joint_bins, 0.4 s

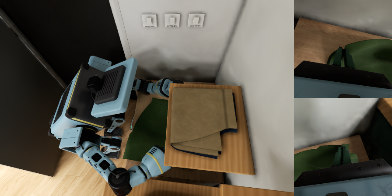R joints 153 40 -114 86 -118 51 -114, 785 -278 767, 75 -6 -66, -8 -100 0, 4. L joints 102 -5 -21 74 6 -93 19, 776 85 736, 63 -6 -78, -9 -100 1, 10. Torso joints 138. Base. Camera 595 -522 1817, -12 50 -86, 99 6 -10

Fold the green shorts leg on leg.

128 128 128 128 128 128 128 13 128 128 128 129 128 128 128 14 128 87 132 128
